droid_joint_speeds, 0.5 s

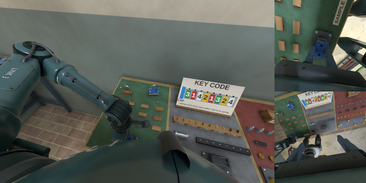R joints 161 46 -121 97 -42 109 -133, 336 -245 1371, 0 0 -100, 0 -100 0, 110. L joints 86 34 -118 135 65 -72 15, 260 112 918, 1 0 -100, -100 0 -1, 33. Torso joints 480. Base. Head 14 48. Camera 106 19 1407, 65 16 -74, 24 -97 0

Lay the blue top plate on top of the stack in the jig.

[0.00, 0.00, 0.00, 0.00, 0.00, 0.00, 0.00, 0.00, -0.03, -0.01, -0.02, -0.02, -0.04, 0.01, 0.00, 1.00, 0.000, 0.000, 0.000, 0.000, 0.00, 0.00]
